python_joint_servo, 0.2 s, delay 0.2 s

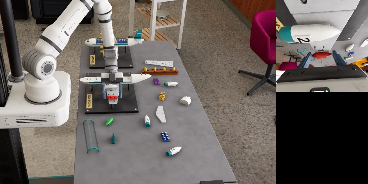R joints -41 45 123 -42 48 168, 381 132 89, 1 -64 -77, 100 2 0, 72. Torso joints 592. Base. Camera 288 -1293 1073, 13 82 -55, 99 -12 5
arm.servo_j([-0.713, 0.792, 2.154, -0.732, 0.830, 2.935])
arm.gripper.move(0.072)
torso.move(0.592)
base.move(0.000, 0.000, 0.000)

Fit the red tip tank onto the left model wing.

arm.servo_j([-0.713, 0.791, 2.153, -0.731, 0.831, 2.934])
arm.gripper.move(0.063)
